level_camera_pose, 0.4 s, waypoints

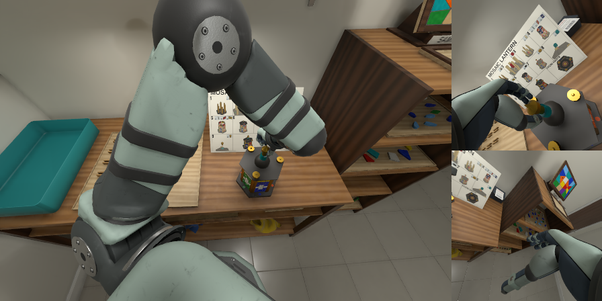R 402 262 82, 0 100 1, 55 -1 84, 81, tips 13 -10 103, 18 89 104, 3 90 105, -11 90 102. L 136 446 349, -1 100 0, 19 0 -98, 33, tips 12 -16 104, 20 -61 106, 5 -61 106, -8 -34 56. Base. Head 33 53. Camera 684, 0 80 60, 100 0 0
R601565270500600501555499584081t500500500i500500500m500500500r500500500 L534612337499600500519500402033t500500500i500500500m500500500r500500500 B500500500 E500500

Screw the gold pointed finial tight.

R601565270501600500555499584081 L534612337499600500516500401008t500493500i500506499m500506499
